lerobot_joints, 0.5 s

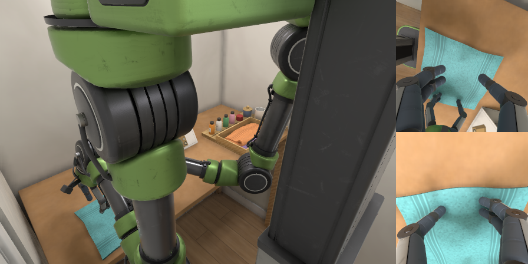R joints -41 5 100 -26 -75 -138, 457 51 18, -2 0 -100, -100 1 2, 61, tips 0 -39 145, 12 39 147, -12 39 146. L joints -5 -6 128 -11 -83 -165, 458 213 106, 0 0 -100, 97 22 0, 60, tips 0 39 145, 12 -38 146, -12 -38 146. Torso joints 638. Base. Camera -173 357 677, 63 -60 -50, -69 -72 -2
{"right_j1.pos": -41.3, "right_j2.pos": 5.0, "right_j3.pos": 100.2, "right_j4.pos": -25.6, "right_j5.pos": -75.4, "right_j6.pos": -138.5, "right_grip.pos": 48, "right_thumb_x.pos": 0.0, "right_thumb_y.pos": -39.1, "right_thumb_z.pos": 145.4, "right_index_x.pos": 11.5, "right_index_y.pos": 38.9, "right_index_z.pos": 146.6, "right_middle_x.pos": -11.5, "right_middle_y.pos": 38.9, "right_middle_z.pos": 146.4, "left_j1.pos": -4.7, "left_j2.pos": -6.1, "left_j3.pos": 127.7, "left_j4.pos": -11.5, "left_j5.pos": -83.2, "left_j6.pos": -165.1, "left_grip.pos": 48, "left_thumb_x.pos": 0.0, "left_thumb_y.pos": 39.2, "left_thumb_z.pos": 145.2, "left_index_x.pos": 11.5, "left_index_y.pos": -38.2, "left_index_z.pos": 146.3, "left_middle_x.pos": -11.5, "left_middle_y.pos": -37.7, "left_middle_z.pos": 146.4, "t1.pos": 637.9, "forward.pos": 0.0, "left.pos": 0.0, "turn_left.pos": 0.0}

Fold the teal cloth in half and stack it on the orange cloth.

{"right_j1.pos": -36.5, "right_j2.pos": 0.6, "right_j3.pos": 104.9, "right_j4.pos": -23.3, "right_j5.pos": -74.0, "right_j6.pos": -143.2, "right_grip.pos": 49, "right_thumb_x.pos": 0.0, "right_thumb_y.pos": -39.3, "right_thumb_z.pos": 145.5, "right_index_x.pos": 11.5, "right_index_y.pos": 40.0, "right_index_z.pos": 146.9, "right_middle_x.pos": -11.5, "right_middle_y.pos": 39.5, "right_middle_z.pos": 146.6, "left_j1.pos": -9.6, "left_j2.pos": -6.2, "left_j3.pos": 126.7, "left_j4.pos": -10.3, "left_j5.pos": -81.9, "left_j6.pos": -166.0, "left_grip.pos": 48, "left_thumb_x.pos": 0.0, "left_thumb_y.pos": 39.9, "left_thumb_z.pos": 145.2, "left_index_x.pos": 11.5, "left_index_y.pos": -38.6, "left_index_z.pos": 146.4, "left_middle_x.pos": -11.5, "left_middle_y.pos": -38.1, "left_middle_z.pos": 146.4, "t1.pos": 637.7, "forward.pos": 0.0, "left.pos": 0.0, "turn_left.pos": 0.0}
